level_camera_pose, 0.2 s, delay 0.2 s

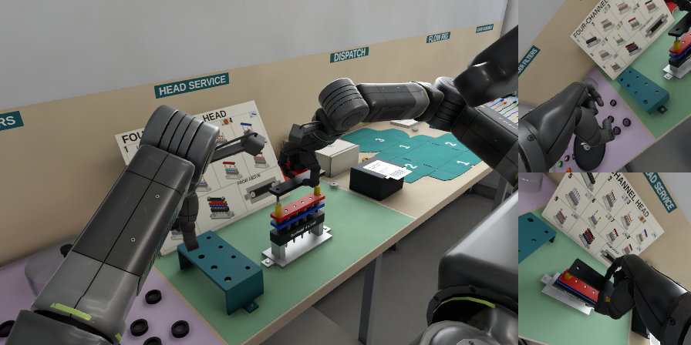R 75 373 729, 6 100 6, -64 -1 76, 15, tips 17 26 107, 18 66 108, 6 45 62, -10 42 56, -22 42 51. L -131 336 480, 0 100 0, 50 0 -86, 16, tips 17 -25 106, 17 -69 107, 6 -43 74, -10 -41 66, -22 -39 60. Base. Camera 1390, -2 43 90, 100 4 0
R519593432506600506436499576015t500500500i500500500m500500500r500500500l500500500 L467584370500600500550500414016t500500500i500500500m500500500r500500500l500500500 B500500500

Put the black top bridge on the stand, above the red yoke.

R519595432505600506436499577000t501509496i501490496m500499501r499500501
